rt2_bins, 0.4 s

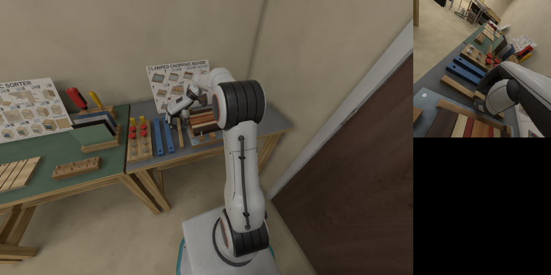R 634 86 51, 2 7 -100, 10 99 7, 23, tips 21 45 177, 34 89 178, 9 88 178, -14 57 94, -30 56 85. Base. Head -19 47. Camera 17 130 595, 65 -22 -73, -33 -94 0

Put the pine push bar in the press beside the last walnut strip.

0 128 128 127 128 128 128 255 131 155 116 125 117 124 127 117 122 128 128 125 129 128 125 128 128 128 128 128
